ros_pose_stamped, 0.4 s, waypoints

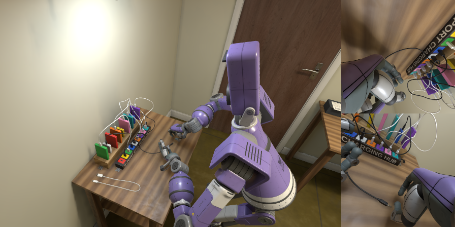R 421 -140 42, 3 -1 -100, 93 -36 4, 8, tips 17 31 106, 18 63 108, 6 43 74, -10 40 66. L 458 -12 114, 72 -63 30, -12 31 94, 20, tips 15 -30 124, 24 -64 126, 6 -64 125, -10 -40 66. Base. Camera 174 731 1049, 24 -71 -66, -92 -38 8
right_pose: {position: {x: 0.4207, y: -0.1401, z: 0.0415}, orientation: {x: 0.823, y: 0.567, z: 0.010, w: 0.015}}
right_gripper: {position: 0.0076}
right_thumb: {thumb_x: 0.0173, thumb_y: 0.0308, thumb_z: 0.1065}
right_index: {index_x: 0.0178, index_y: 0.0633, index_z: 0.1078}
right_middle: {middle_x: 0.0063, middle_y: 0.0435, middle_z: 0.0744}
right_ring: {ring_x: -0.0100, ring_y: 0.0403, ring_z: 0.0664}
left_pose: {position: {x: 0.4585, y: -0.0120, z: 0.1138}, orientation: {x: 0.517, y: 0.286, z: 0.277, w: 0.757}}
left_gripper: {position: 0.0196}
left_thumb: {thumb_x: 0.0148, thumb_y: -0.0298, thumb_z: 0.1242}
left_index: {index_x: 0.0237, index_y: -0.0643, index_z: 0.1255}
left_middle: {middle_x: 0.0061, middle_y: -0.0645, middle_z: 0.1250}
left_ring: {ring_x: -0.0098, ring_y: -0.0404, ring_z: 0.0660}
base: {forward: 0.0000, left: 0.0000, turn_left: 0.000}

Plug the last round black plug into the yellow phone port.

right_pose: {position: {x: 0.4245, y: -0.1289, z: -0.0050}, orientation: {x: 0.821, y: 0.571, z: 0.011, w: 0.015}}
right_gripper: {position: 0.0068}
right_thumb: {thumb_x: 0.0174, thumb_y: 0.0306, thumb_z: 0.1066}
right_index: {index_x: 0.0171, index_y: 0.0632, index_z: 0.1079}
right_middle: {middle_x: 0.0063, middle_y: 0.0435, middle_z: 0.0745}
right_ring: {ring_x: -0.0100, ring_y: 0.0403, ring_z: 0.0665}
left_pose: {position: {x: 0.4582, y: -0.0130, z: 0.1140}, orientation: {x: 0.523, y: 0.274, z: 0.282, w: 0.756}}
left_gripper: {position: 0.0195}
left_thumb: {thumb_x: 0.0149, thumb_y: -0.0295, thumb_z: 0.1243}
left_index: {index_x: 0.0236, index_y: -0.0643, index_z: 0.1255}
left_middle: {middle_x: 0.0061, middle_y: -0.0639, middle_z: 0.1249}
left_ring: {ring_x: -0.0097, ring_y: -0.0405, ring_z: 0.0660}
base: {forward: 0.0000, left: 0.0002, turn_left: 0.000}
